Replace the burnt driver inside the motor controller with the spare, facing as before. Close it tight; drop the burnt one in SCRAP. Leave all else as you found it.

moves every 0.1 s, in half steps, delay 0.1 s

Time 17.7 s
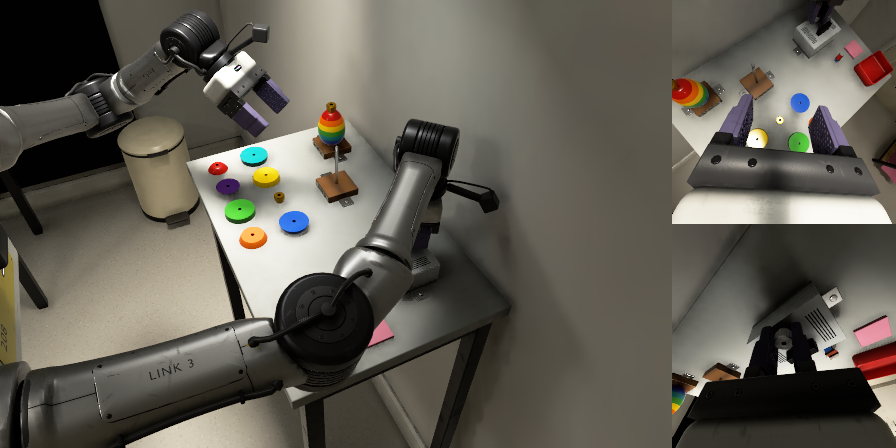C544 R531659404500600500510500401021e494619332 L477631443569568475469497405066e387648485

R501472491 L569526441499470521500
R497466477500498500500 L570526439500470519500
R493474449 L567528440501468517500
R488486423500498500500e524514414 L567528440500468516500
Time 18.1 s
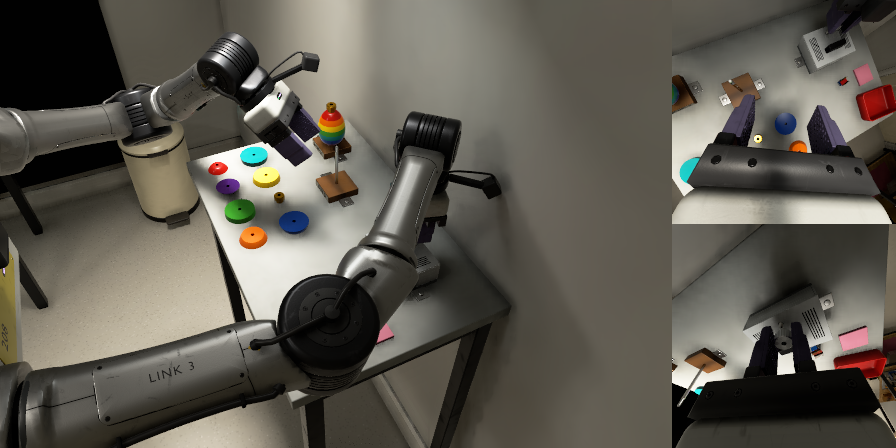C544 R530654401500600500513500401021e497617324 L491636432562577489490494401066e409647474

R487496406499496502500 L567528440501468514500
R486502400499496502500 L565528439502468515500
R485514409499496502500 L567528440502466515500e575470433
R488528423499496502500 L567526440502466513500e570454439
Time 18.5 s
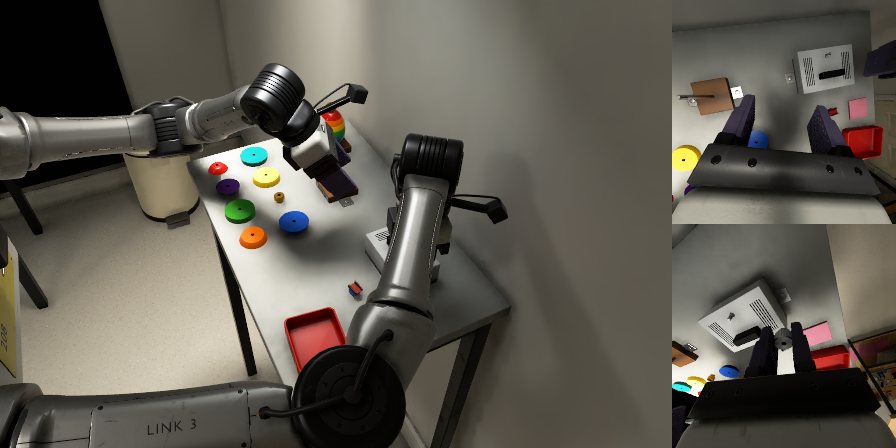C544 R527654378500600500516500401021e500621302 L507644417552585506519495402066e427643459

R492550451 L562524444504468509500e562450440
R496568476 L556522450504472509500e554450442
R497570493 L542516465503478507500e541460452
R500558500 L527510479501486503500
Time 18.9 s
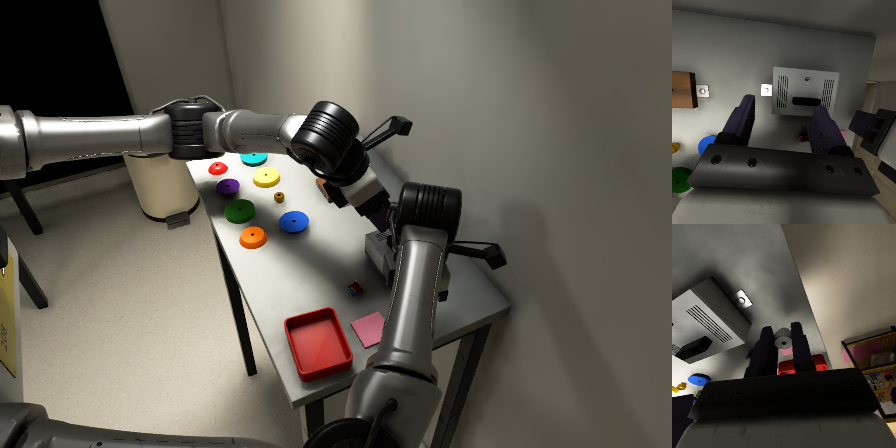C544 R526665371500600500517500401020e499628295 L519648407544588518538499408066e439633446

R499536502 L512504491500494500500
R500518500501500498514
R500506500
R500502500500500500500
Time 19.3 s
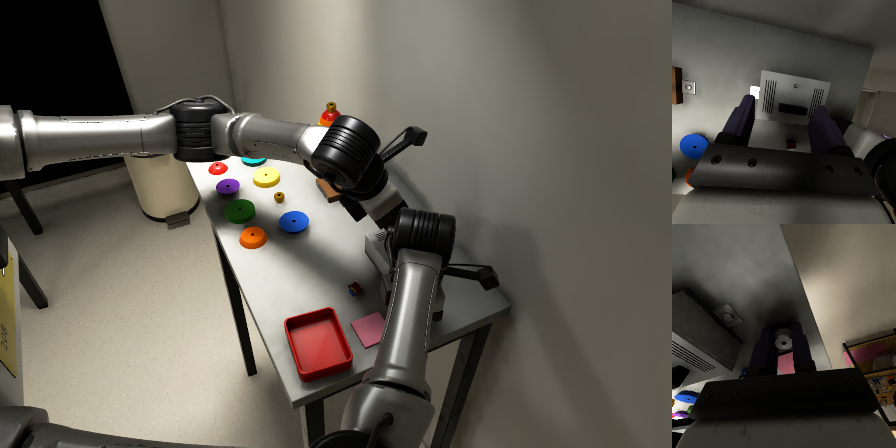C544 R526672371500600500517500401020e499631294 L521649405543588520542500409066e440632444

hold
R500500500
hold
hold
